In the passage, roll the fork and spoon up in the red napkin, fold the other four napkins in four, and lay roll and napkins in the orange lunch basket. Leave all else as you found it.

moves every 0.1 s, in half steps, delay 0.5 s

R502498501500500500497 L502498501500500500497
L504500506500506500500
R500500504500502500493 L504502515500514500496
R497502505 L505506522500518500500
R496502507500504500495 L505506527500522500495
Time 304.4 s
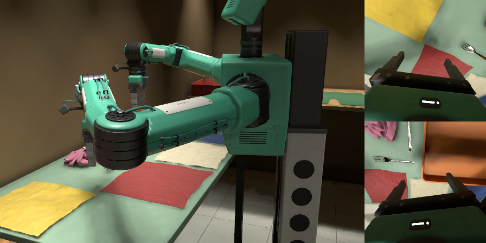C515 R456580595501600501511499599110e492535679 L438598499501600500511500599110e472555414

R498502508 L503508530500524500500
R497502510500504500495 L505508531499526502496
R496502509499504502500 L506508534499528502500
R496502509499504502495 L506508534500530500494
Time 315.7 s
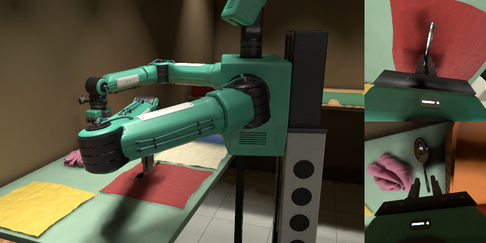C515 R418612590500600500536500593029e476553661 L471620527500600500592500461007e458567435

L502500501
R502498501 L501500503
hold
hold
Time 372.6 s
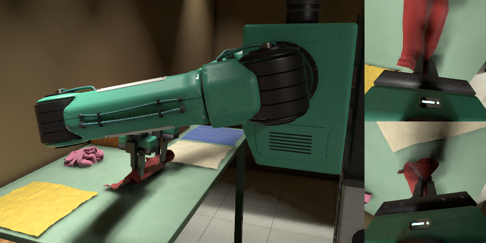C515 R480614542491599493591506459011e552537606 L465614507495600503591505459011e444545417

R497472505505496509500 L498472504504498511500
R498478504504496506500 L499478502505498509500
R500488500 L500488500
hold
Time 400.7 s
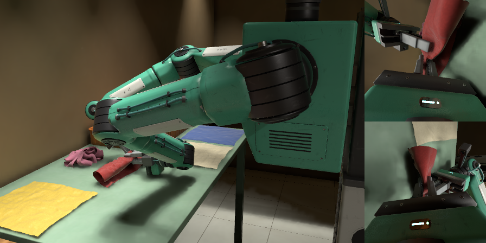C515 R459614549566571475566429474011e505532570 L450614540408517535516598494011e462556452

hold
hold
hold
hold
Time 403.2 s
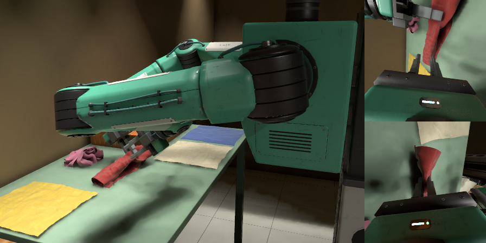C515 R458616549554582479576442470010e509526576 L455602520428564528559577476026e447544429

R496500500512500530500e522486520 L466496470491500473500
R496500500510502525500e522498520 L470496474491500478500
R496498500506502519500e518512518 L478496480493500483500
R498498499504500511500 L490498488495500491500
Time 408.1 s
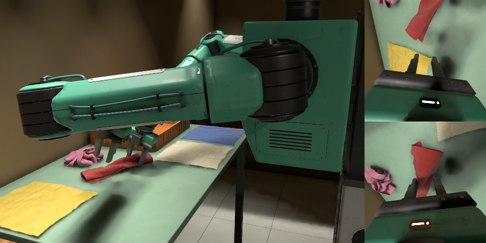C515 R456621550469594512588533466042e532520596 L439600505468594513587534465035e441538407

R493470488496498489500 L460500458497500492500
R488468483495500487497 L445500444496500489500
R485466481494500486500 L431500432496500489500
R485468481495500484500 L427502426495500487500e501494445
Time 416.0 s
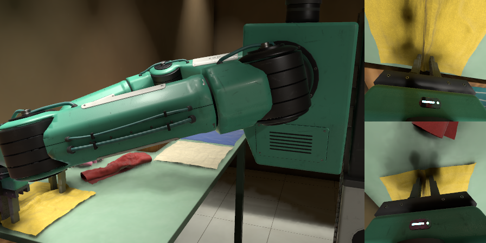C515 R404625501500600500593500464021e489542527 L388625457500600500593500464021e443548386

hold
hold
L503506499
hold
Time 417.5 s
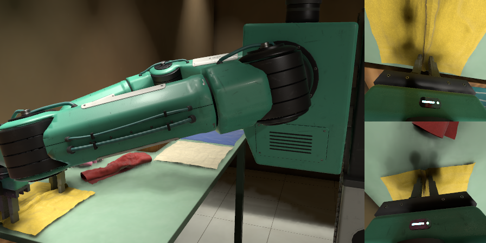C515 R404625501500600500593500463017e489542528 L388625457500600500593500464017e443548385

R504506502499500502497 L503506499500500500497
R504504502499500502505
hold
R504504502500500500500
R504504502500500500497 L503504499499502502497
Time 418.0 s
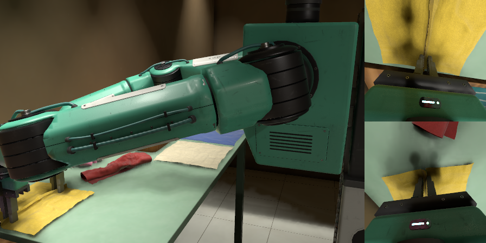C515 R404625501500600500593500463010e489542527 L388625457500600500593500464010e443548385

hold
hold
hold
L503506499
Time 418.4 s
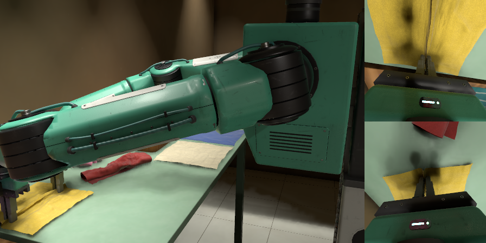C515 R404625501500600500593500463005e489542528 L388625457500600500593500464005e443548385

R504504502500500500505 L503506499500500500505
hold
L503504499
L503504499498500499500
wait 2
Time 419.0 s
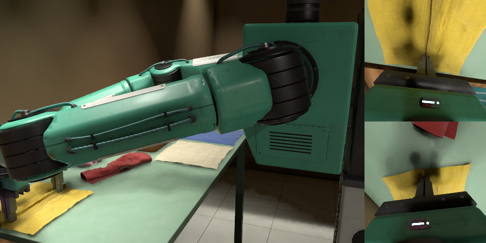C515 R404625501500600500593500463002e489542528 L388625457499600500593501464002e443548385

R504488502 L503486499
R504468502 L504468500
R505450503 L504450502
R507444504500498500500 L506442501
R507442504501498503500 L504440500
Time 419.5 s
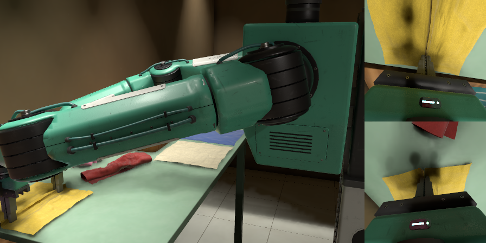C515 R404625501500600500593500463002e489542527 L388625457500600500593500464002e443548385

R507444504 L504444500
R505442503502500505500 L504444502502500505500e497474492
R504442504504500506500 L504440502503500508500e496468489
R506442505503500508500 L505440503503500508500
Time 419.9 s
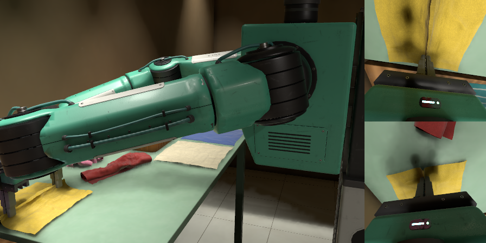C515 R404620501500600500593500463002e489537531 L388620457500600500593500464002e442546384

R506444505503500508500 L505444503503500508500
R504452504503500508500 L503454504503500508500
R504464504504500506500 L502466501503500508500
R504482504 L502480501
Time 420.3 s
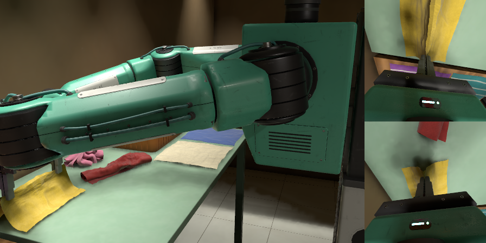C515 R404608502498600501593502464002e490529536 L388608457498600500593502464002e442540381

hold
R504500502
hold
hold
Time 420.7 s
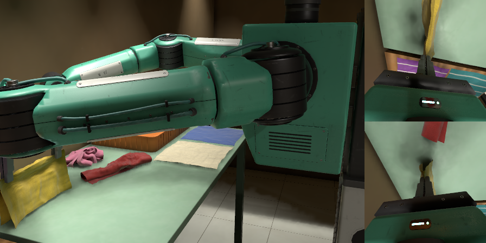C515 R405596502492600503593509464002e491520541 L389596457492600503593508464002e442535377

hold
hold
hold
hold
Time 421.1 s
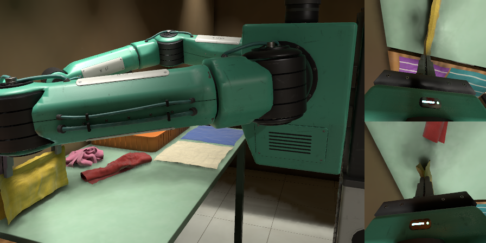C515 R405594503490599504593510464002e492518542 L389594458490599504593510464002e442534376

hold
hold
hold
hold
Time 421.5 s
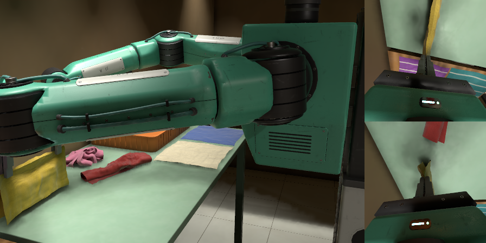C515 R405594503490599504593510464002e491518542 L389594458490599504593510464002e442534376

hold
hold
hold
hold
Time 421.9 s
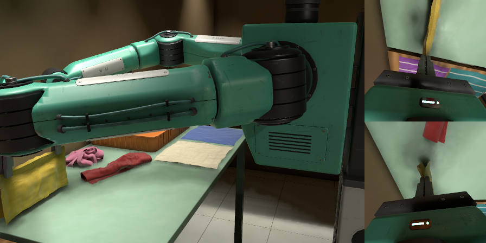C515 R405594503490599504593510464002e491518542 L388594458490599504593510464002e442534376

R515506496500500504500 L515506496500500504500
R526516493502502510500 L527516491503500508500
R532520489504502511500 L535522488504500511500
R535522488505500512500 L537522489505500512500
R534526490505500513500 L535524488505500513500
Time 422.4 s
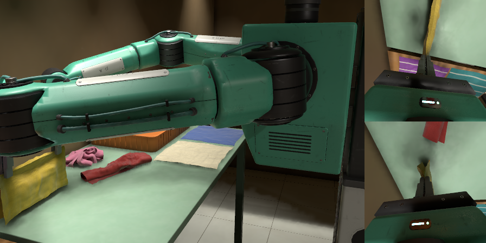C515 R405594503490599504593510464002e491518542 L388594458490599504593510464002e442534376

R531524491504500515500 L531524491505500513500
R529524490506500514500 L529526492505500516500
R529526490506500514500e501488498 L528526489505500516500
R529526490505500516500e501488498 L528526489505500516500
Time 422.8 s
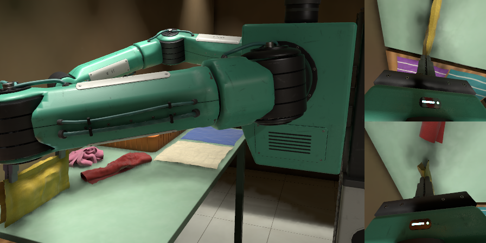C515 R408597501486599505592515464002e493517546 L392597456487599505592514464002e443535371

R529524490506500519500e502494501 L529526490507500517500
R530526493506500519500e498498495 L529526492506500519500
R529524490507500517500e497500492 L529524492506500519500
R529522490507500517500 L529524490506500519500
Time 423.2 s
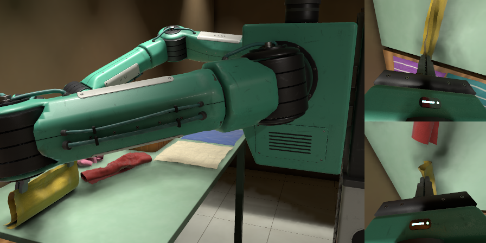C515 R415603499475596510590527465002e495515550 L399603454475596509590527465002e446539363

R529524490507500517500 L531524491507500517500
R531524491506500519500 L529522490507500517500
R531524491506502519500 L529522490506500519500
R531522491507502517500 L532522489506500519500e515518483
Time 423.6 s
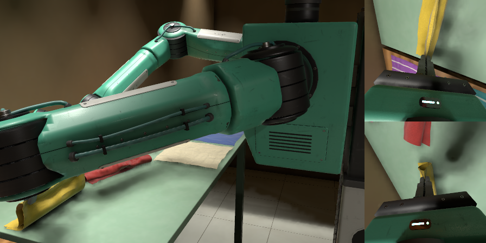C515 R421609496462592514585540466002e495512549 L405609451463592514586540467002e450542356

R531522491507500517500 L532522489506500519500
R534520490507500517500 L532520489505500516500
R535522488507500517500 L535520488505500516500
R535518488505500516500 L535518488505500516500
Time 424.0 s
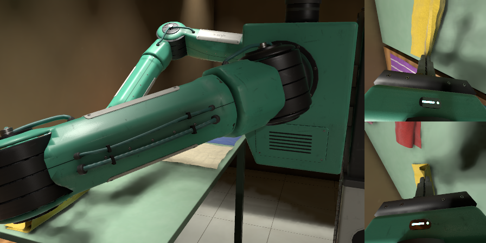C515 R427614494451585519579553469002e494513547 L411615449451585519580552469002e453546350

R532516489505500513500e493520479 L534516490505500513500
R521508495 L521508495
R507500499
hold
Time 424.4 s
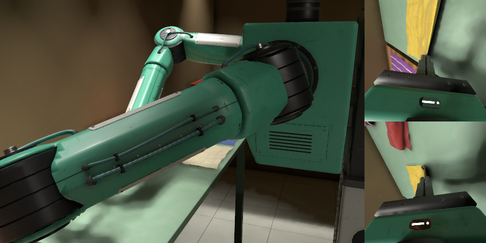C515 R434620491441577523572564472002e492517545 L418620446441577523572563472002e457551346

hold
hold
R502498501500500500510 L502496501500500500510
R499496502 L499496502
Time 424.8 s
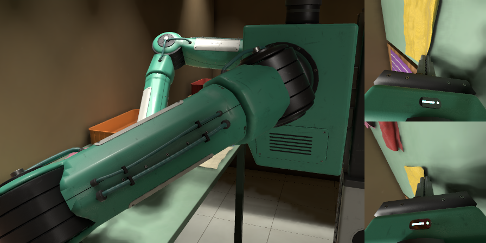C515 R439623489434570526565571474002e491521541 L424623444434571525566571474002e460555343

R504502502 L502500501500500500500
R501500503500500500505 L499498502500500500505
R499498502
R502500501 L499498502
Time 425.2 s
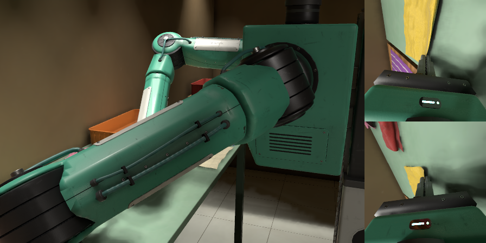C515 R439623489434571526566571474002e491521541 L423623444434571525566570474002e460555343

R506498501 L504496500
R513496497 L510494498
R521492493 L521490493e503490495
R527488491 L529488492
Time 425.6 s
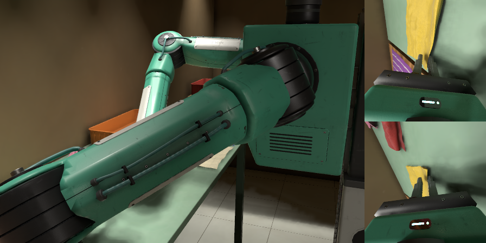C515 R438622489434570526565571474016e491520541 L423622444434571525566571475016e460555343

R522486495498500499500 L523488494
R515484501498500495506 L514488498499498497506
R505474512499498488500 L503480504502494492500
R504466520496496480508 L500476509503492484513
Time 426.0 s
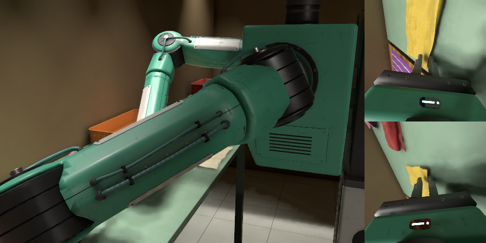C515 R439622489434570526565571474016e491520541 L423622444434571525566570474016e460555342

R506458529495494473500 L499474511504488478500
R505452536494490466510 L498472513504484473511
R503452539494488463500 L497472514503480470500
R503454539494488466500 L497476516503478470500
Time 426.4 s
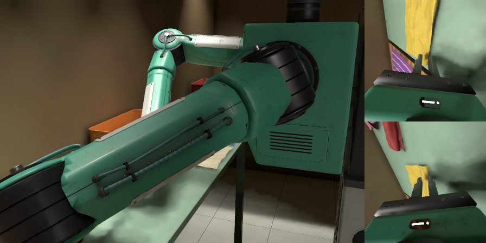C515 R443619488435572525567570474022e491518542 L427619443435571525567570475016e461553341

R501462538495488473500 L499482515504478473500
R501474538497488479500e523478531 L497486514505478476500
R499484538499486484500 L497492514503478479500
R496490536501486489500 L497498516504476482500
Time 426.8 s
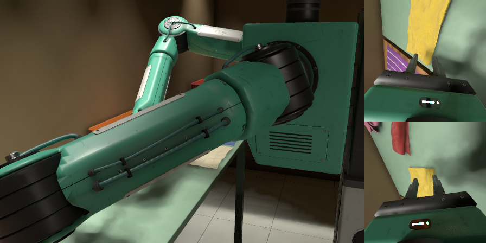C515 R444611493449584520580555476040e496507551 L427614445444580522579559483040e459550343

R493496537502486492500 L498500517505476485500
R492496539504484493500 L498500517505474485500
R491496540505482494500 L497500519503472484500e485504530
R489496541505480494500 L497500519505472485500e487504531
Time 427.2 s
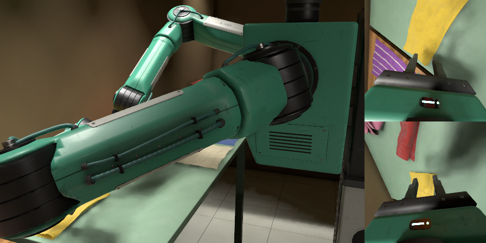C515 R444603502466593513592536482040e503499559 L426611448459590516591542499040e455548348

R488496543504480493500 L497502521504470487500e488506530
R488496543504478493500 L497502521504470487500
R486496542505478494500 L497500523503468486500
R484496541505476494500 L497502521503468486500
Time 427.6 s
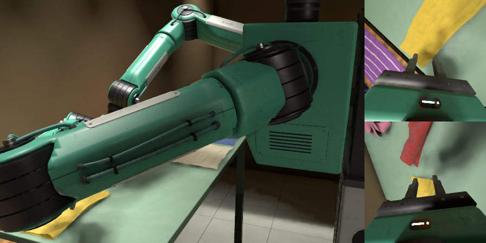C515 R442602509472595510595529493040e506498565 L425611451468594512594530517040e453549353

R484496541504476493500 L498502521504468488500
R483496543504476496500 L497502521503468490500
R484496541504478496500 L498502521501468489500
R485496539504478496500 L497502519501468489500
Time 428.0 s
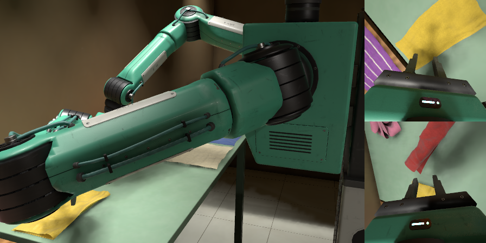C515 R440602518476597509597524508040e509499569 L424612455476597509590518539040e450550359

R486496538504478496500 L497502519501470489500
R485496535504478497500 L497500519500472491500
R485496535502478496500 L499500520500472491500
R486496533502480496500 L499502520499472493500
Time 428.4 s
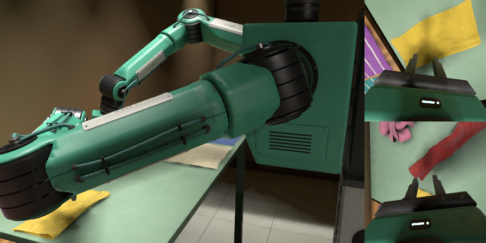C515 R436601526479597508595519524040e511501573 L423612459483598507581510557040e448553366

R489498532504482497500 L497502516499474493500
R489498528504484497500 L497500514501478494500
R489496526504484497500 L499500511500480496500
R491496522503486499500 L501500512498480495500e495498524
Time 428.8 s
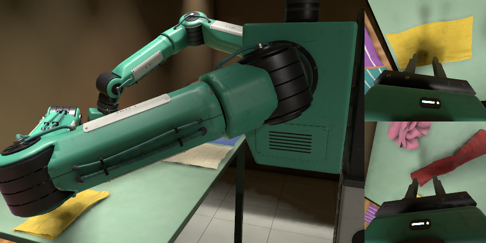C515 R432601535481598508590514542040e512504576 L421613464491600503564504576040e447555372

R493498519501488498500 L499498511498484495500
R495498515501490498500 L498498508499488497500
hold
L502498501500498500500
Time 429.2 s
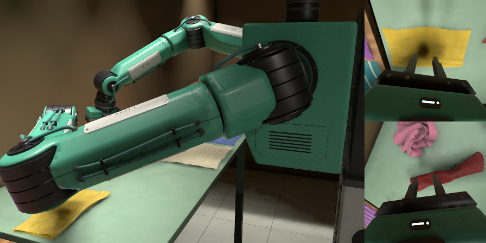C515 R429601542483598507583511555040e513507577 L420614468496600502549500587040e447557377

L503498499
hold
R502498501
hold
